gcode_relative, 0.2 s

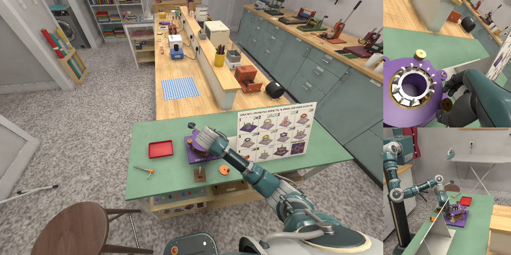R 502 -203 102, 1 0 -100, 58 -82 0, 36, tips 17 22 124, 24 72 125, 6 72 125, -10 40 66, -21 39 60. Base. Head -10 50. Camera 129 -17 732, 63 -11 -77, -18 -98 0

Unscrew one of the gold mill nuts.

G91 G1 X-2.5 Y0.5 Z0.4 A0.0 B0.0 C0.0 S36.5
